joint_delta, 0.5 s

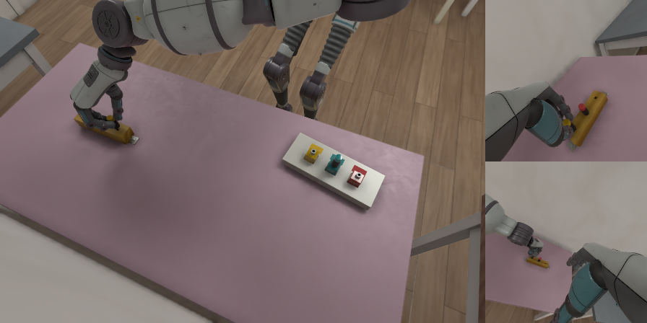R joints 105 64 -40 124 -106 102 -132, 625 -309 408, 0 0 -100, 100 0 0, 119, tips 21 -14 152, 30 130 154, 6 130 155. L joints 123 12 -108 77 62 -53 67, 884 -135 87, 1 -1 -100, -97 23 -1, 7, tips 21 -44 153, 34 -73 154, 9 -68 154. Torso joints 409. Camera 1023 396 648, -37 -29 -88, -60 80 -1

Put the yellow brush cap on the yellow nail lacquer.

R499500499500499500500500t500500500 L550572492634476357710493t501486496i498508498m499506497
